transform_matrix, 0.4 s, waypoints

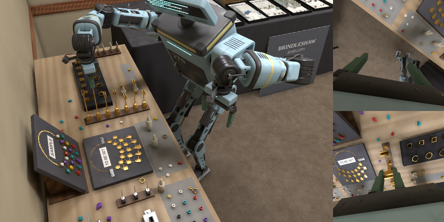R 598 -116 230, -1 0 -100, -36 -93 0, 24. L 382 428 290, 0 0 -100, 0 -100 0, 110. Base. Camera 1048 871 1033, -50 -54 -68, -74 67 2
right matrix: 0.933 -0.359 -0.014 0.598 -0.359 -0.933 0.002 -0.116 -0.014 0.003 -1.000 0.230; gripper: 0.024
left matrix: 1.000 0.001 0.000 0.382 0.001 -1.000 0.000 0.428 0.000 0.000 -1.000 0.290; gripper: 0.110
base: 0.000 0.000 0.000

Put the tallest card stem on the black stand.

right matrix: 0.933 -0.359 -0.014 0.595 -0.359 -0.933 0.002 -0.127 -0.013 0.003 -1.000 0.265; gripper: 0.000
